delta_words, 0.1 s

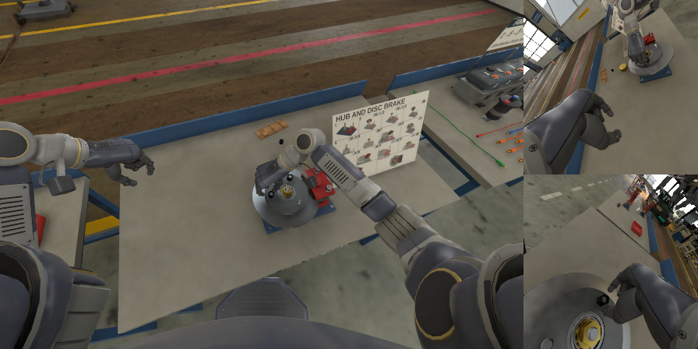R 23 620 325, 1 100 1, -97 1 -26, 13, tips 12 26 124, 15 66 125, 6 43 74, -10 40 66, -21 39 59. L -306 446 277, 0 100 0, -71 0 -70, 16, tips 15 -25 124, 15 -69 125, 6 -43 74, -10 -40 66, -22 -39 59. Base. Head 0 57. Camera 756, 0 84 54, 100 0 0

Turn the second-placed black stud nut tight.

R right 13 up 1 near 23 tipaway 0 close 2t503501500i500499500m500500500r500500500l500500500 L right 1 up 1 near 3 tipaway 0 close 1t500500500i500500500m500500500r500500499l500500500 B500500500
